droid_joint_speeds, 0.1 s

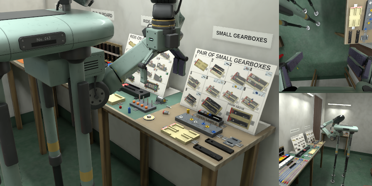R joints 16 118 49 106 47 115 132, 274 -319 348, 0 0 -100, 99 -10 0, 120. Torso joints 608. Base. Camera -308 -886 628, 61 70 -37, 75 -66 -1

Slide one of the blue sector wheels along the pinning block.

[0.00, 0.01, -0.01, 0.01, -0.01, 0.00, -0.01, 0.00, 0.000, -0.017, -0.134, -0.01]
